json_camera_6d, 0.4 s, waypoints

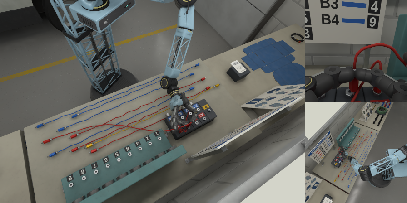R 203 122 824, 37 86 -36, -93 30 -22, 0, tips 0 -14 160, 30 94 177, 0 8 162, -30 93 177. Base. Camera 907, 6 -44 -89
{"arm": {"position": [0.203, 0.122, 0.824], "rotation": [0.079, -0.414, -0.907, -0.927, 0.304, -0.219], "gripper": 0.000, "thumb": [0.000, -0.014, 0.160], "index": [0.030, 0.094, 0.177], "middle": [0.000, 0.008, 0.162], "ring": [-0.030, 0.093, 0.177]}, "base": [0.000, 0.000, 0.000]}

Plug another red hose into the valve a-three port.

{"arm": {"position": [0.214, 0.126, 0.822], "rotation": [0.079, -0.416, -0.906, -0.927, 0.303, -0.220], "gripper": 0.000, "thumb": [0.000, -0.001, 0.152], "index": [0.030, 0.094, 0.177], "middle": [0.000, -0.012, 0.149], "ring": [-0.030, 0.094, 0.177]}, "base": [0.000, 0.000, 0.000]}
